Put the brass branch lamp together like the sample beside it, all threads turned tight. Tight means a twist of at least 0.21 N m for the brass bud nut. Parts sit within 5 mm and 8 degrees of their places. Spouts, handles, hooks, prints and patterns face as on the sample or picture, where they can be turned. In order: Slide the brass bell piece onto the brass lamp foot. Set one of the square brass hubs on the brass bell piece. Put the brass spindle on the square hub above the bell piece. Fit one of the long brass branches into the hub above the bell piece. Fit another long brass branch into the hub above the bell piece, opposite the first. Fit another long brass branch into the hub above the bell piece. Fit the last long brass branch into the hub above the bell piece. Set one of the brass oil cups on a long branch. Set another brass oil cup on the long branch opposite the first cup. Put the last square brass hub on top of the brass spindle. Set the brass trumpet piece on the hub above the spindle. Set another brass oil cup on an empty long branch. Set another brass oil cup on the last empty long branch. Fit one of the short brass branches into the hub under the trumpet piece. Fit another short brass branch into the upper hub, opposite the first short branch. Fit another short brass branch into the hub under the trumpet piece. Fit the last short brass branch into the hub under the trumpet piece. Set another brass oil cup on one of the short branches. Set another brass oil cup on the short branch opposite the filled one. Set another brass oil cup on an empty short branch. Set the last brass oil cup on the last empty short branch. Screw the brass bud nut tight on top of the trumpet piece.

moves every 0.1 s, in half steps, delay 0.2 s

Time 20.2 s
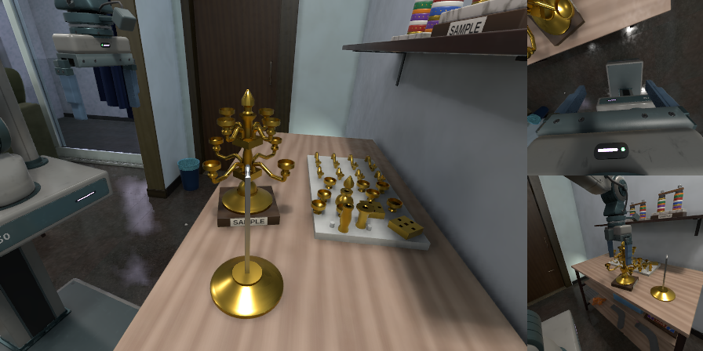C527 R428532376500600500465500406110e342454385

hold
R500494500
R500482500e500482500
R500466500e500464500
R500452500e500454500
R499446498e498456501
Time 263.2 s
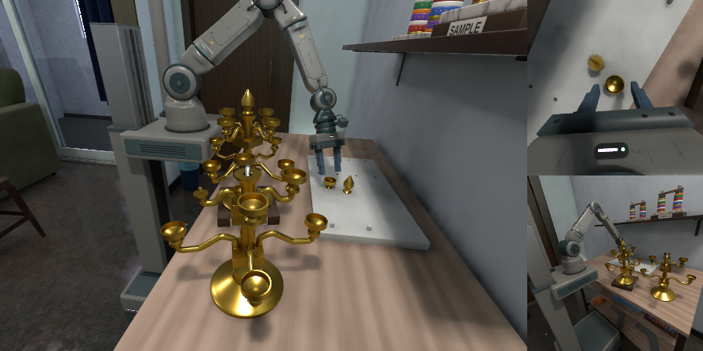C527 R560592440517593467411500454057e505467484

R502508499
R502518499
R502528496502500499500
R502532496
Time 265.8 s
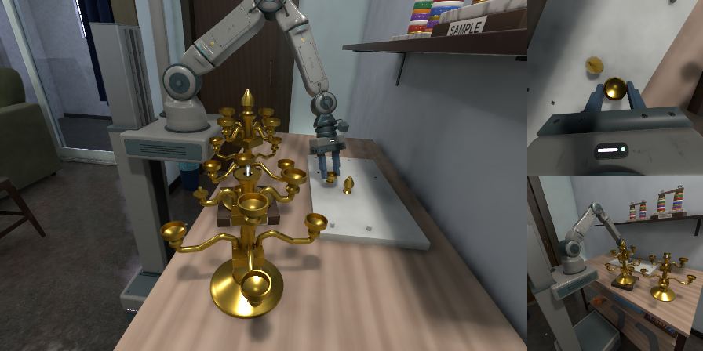C527 R560593437518593468412501453041e507468482

R457404432
R454408427499500498500
R450414425501500497500
R445420421
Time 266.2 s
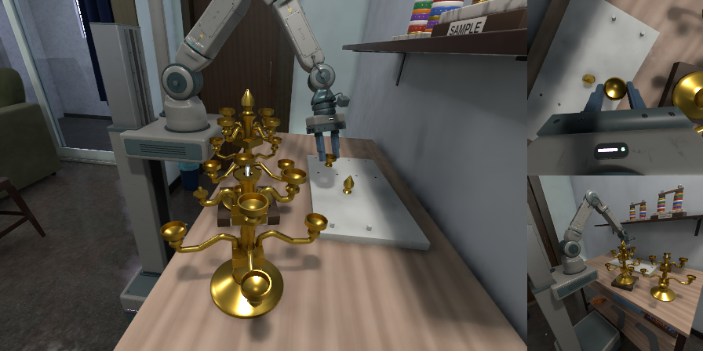C527 R553572425518593468412501453041e492455474

R442424416
R439428416499500498500
R436434415501500497500
R434440414
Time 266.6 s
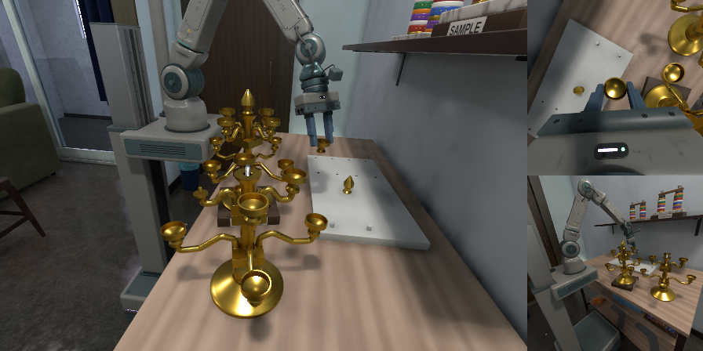C527 R541555408520593468412502453041e476445465

R430446409501502497500
R429452411
R423458409
R423464409499500498500
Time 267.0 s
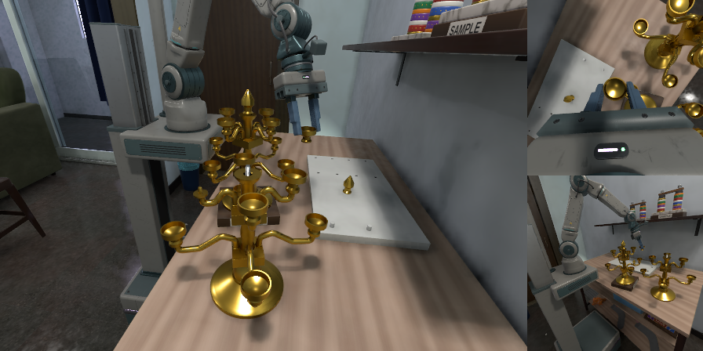C527 R527543389521592468411504454041e463441460

R419474410
R416480409
R413490409
R411500410
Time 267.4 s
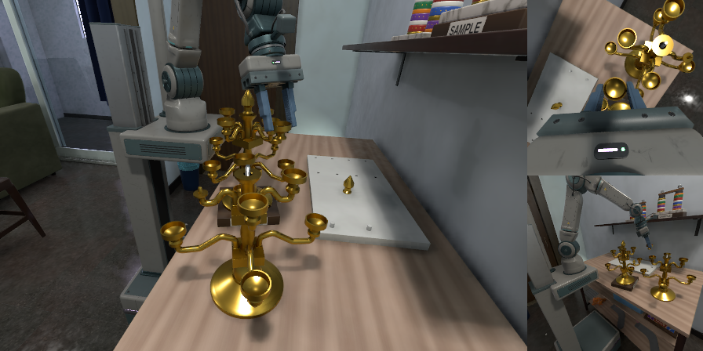C527 R510536369522592468411505454041e456440454

R409514414
R413522419
R422530429
R436532444
